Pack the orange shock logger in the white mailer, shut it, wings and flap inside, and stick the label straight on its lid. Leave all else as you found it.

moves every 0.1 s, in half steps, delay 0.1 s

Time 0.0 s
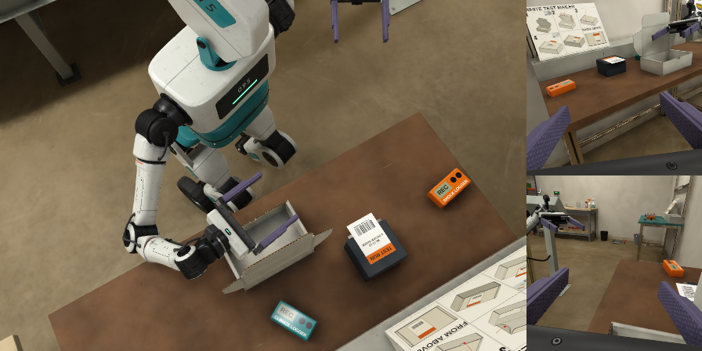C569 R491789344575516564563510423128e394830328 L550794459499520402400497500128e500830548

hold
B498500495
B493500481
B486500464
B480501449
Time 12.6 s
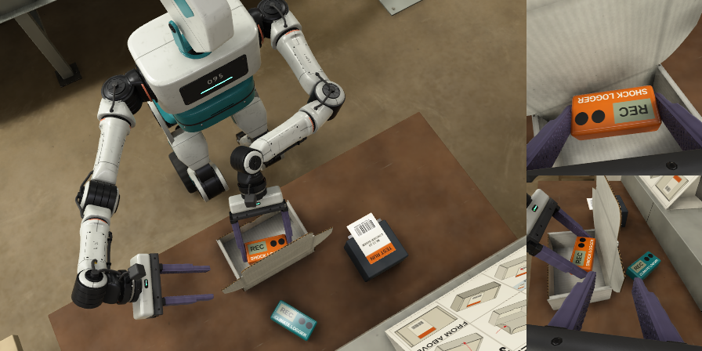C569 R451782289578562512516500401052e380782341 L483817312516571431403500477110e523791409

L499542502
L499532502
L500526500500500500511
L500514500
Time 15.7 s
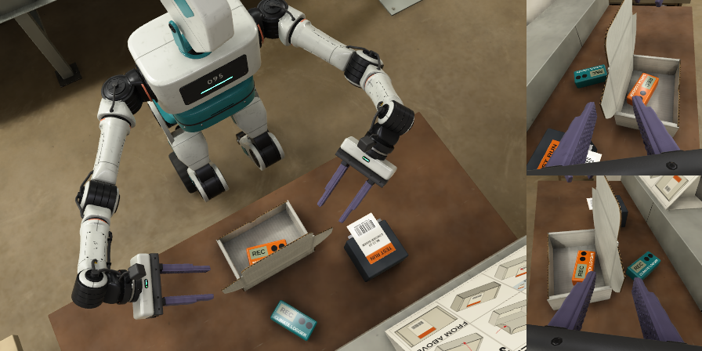C569 R451782289578562512515500401052e380782341 L523782330448561440424499565052e548785430

hold
hold
hold
hold
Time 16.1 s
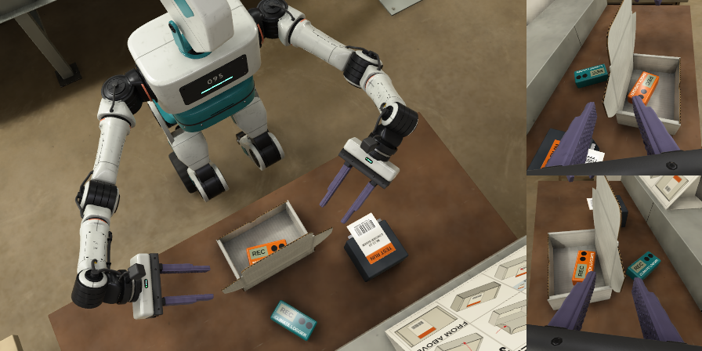C569 R451782289578562512516500401052e380782341 L523782329449562440424500565052e548784430

L503500500
hold
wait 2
R517512502 L491512486
R534524503 L478526473
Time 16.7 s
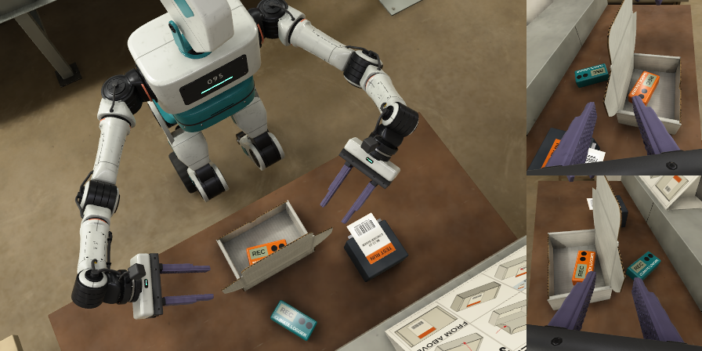C569 R451782289578562512515500401052e380783341 L523782329449562440424500565052e548785429

R541534504 L474536466500502500500
R543534506 L474534466
R540532506 L474532469
R533526505 L477526475
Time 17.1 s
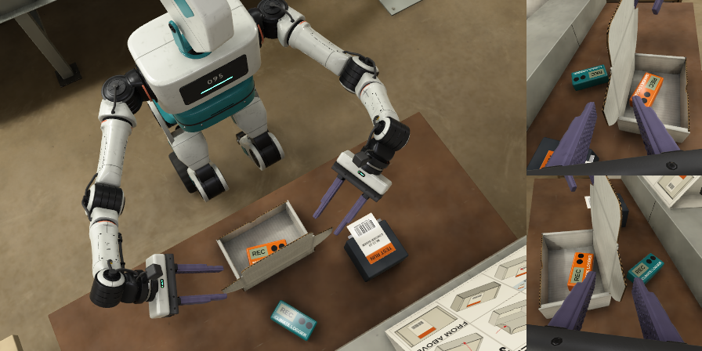C569 R460789291578562512516500401052e383788340 L517789322448562441425500566052e544787425

R519514503 L488516487
R506504502 L495504496
hold
R498500499500500500460 L500500500500500500460
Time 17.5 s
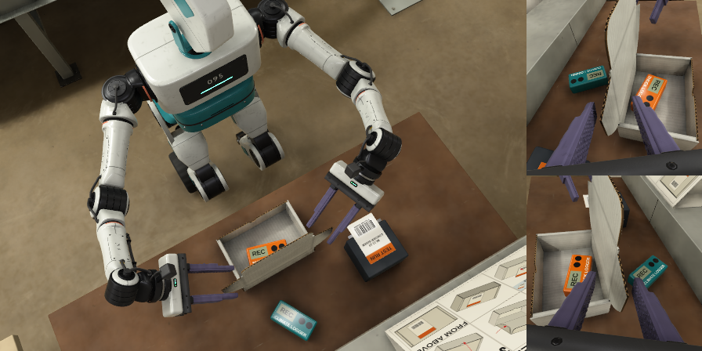C569 R464792291578562512516500401052e384790340 L515792320448562441425500566052e544788424

R500500500500500500460 L500500500500500500460
R500500500500500500460 L500500500500500500460
L500500500500500500460
R500500500500500500462 L500500500500500500471
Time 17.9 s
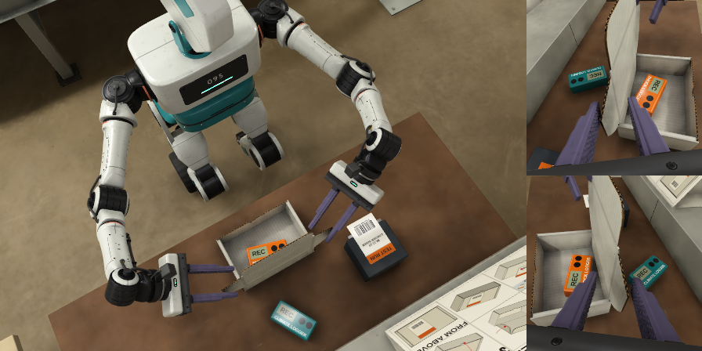C569 R463792291578562512516500401027e384790340 L515792320448562441425500566018e544788424

hold
hold
hold
hold
hold
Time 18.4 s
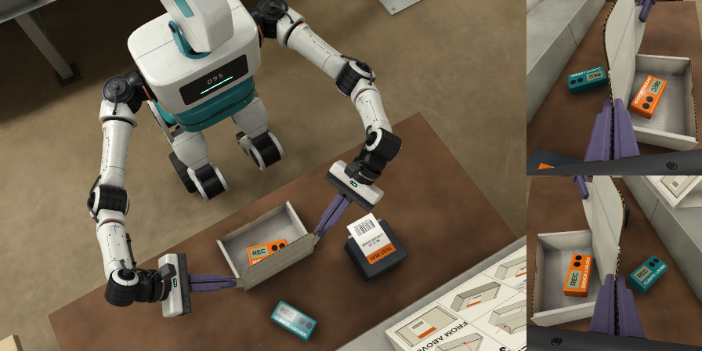C569 R463792291578562513516500401002e384790340 L515792320448561441425500566002e543788424

R500500500500510500500 L500500500500488500500
R499500502500520500500 L499500502500478500500
R499500504500530500500 L497500503500472500500
R499500504500534500500e459542507 L495500503500466500500
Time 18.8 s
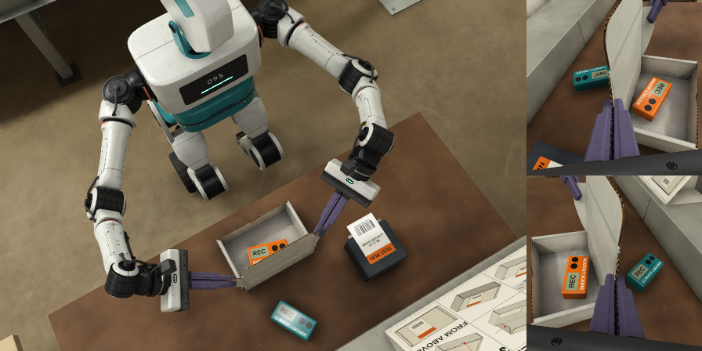C569 R464792292579562502502500400002e378795341 L514792320456561434417500555002e547791428

R499500507500536500500 L495500503500462500500
R499500507500538500500 L495500503502462501500
R501500508502538501500 L495500503503464500500
R502500507502536501500 L493500505503464500500
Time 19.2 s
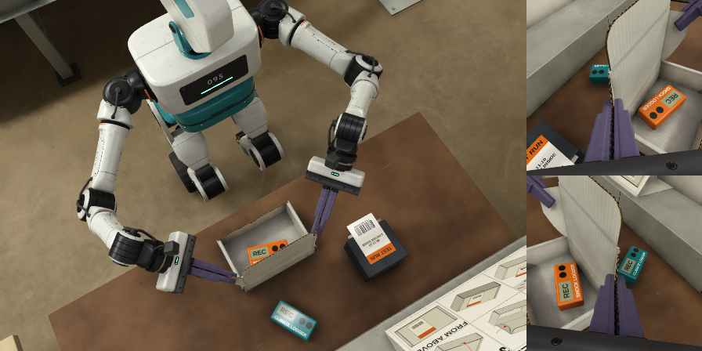C569 R464792293576561479474500403002e370802342 L513792320477561424404501529002e550791431

R502500507502536501500 L493500502502462501500e494490489
R500500506500538500500 L493500502502462501500
R503500505500538500500 L493500502502464501500
R503500505502534501510 L494500500503466500510
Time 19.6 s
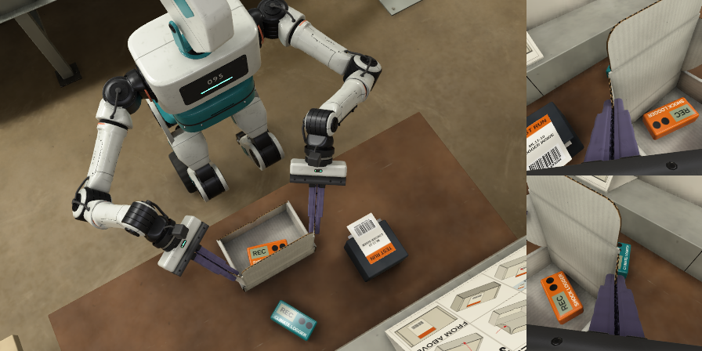C569 R464792295567561458448500415002e368802343 L512792321499561421400500501002e548789429

R503500505502528501505 L493500499503470500505
R505500507500520500515 L490502499502478501515
R509500511500510500500 L487502499500490500500
R512500516500502500513 L482502500500498500523
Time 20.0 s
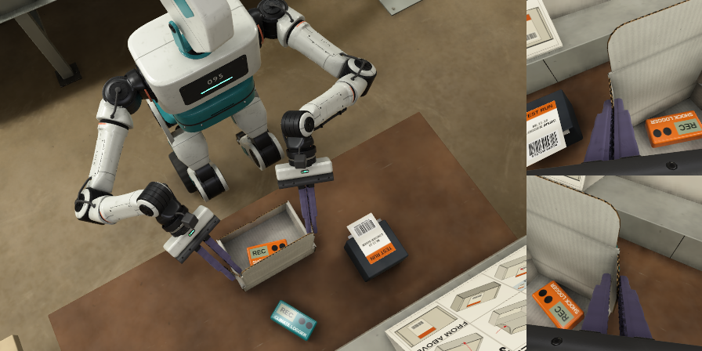C569 R465792296560561448434500424012e371801342 L510792321513561422401500484013e544786424

R511500518500500500500 L479500500
R508502518 L475502502502502501522
R507504525 L471504506
R505506534 L467506514
